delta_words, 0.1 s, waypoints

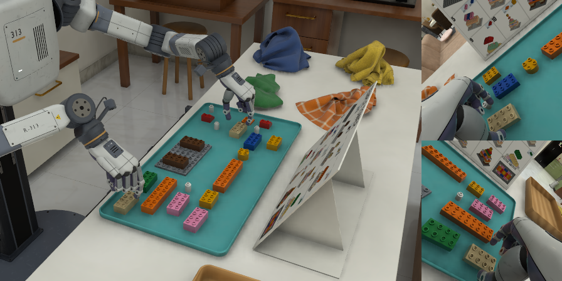R -190 748 965, 0 100 0, 90 0 -43, 30, tips 15 15 125, 15 78 126, 6 44 74, -10 40 66, -22 39 60. L 95 746 1312, -1 100 0, -89 0 46, 30, tips 15 -16 124, 15 -78 125, 6 -44 74, -10 -40 66, -22 -39 60. Camera 800, 1 53 85, 100 -2 0

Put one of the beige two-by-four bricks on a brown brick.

R right 0 open 2t500500500i500500500m500499500r499500500l500499499 L right 1 down 1 away 2 tipaway 0 open 1t500500500i501499500m500500500r500500499l500500500
